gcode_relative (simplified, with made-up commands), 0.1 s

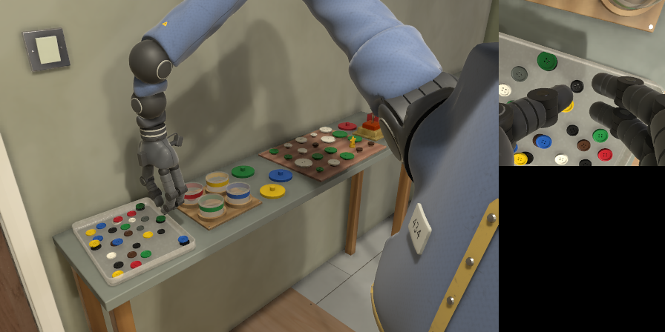R 581 -508 90, 0 -1 -100, -76 65 -1, 16, tips 0 -20 176, 15 19 178, -15 19 178. Base. Camera 387 376 612, -2 -90 -44, -100 4 -3

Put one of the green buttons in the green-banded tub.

G91 G1 X8.1 Y20.7 Z-4.4 A0.0 B0.0 C0.0 S16.1
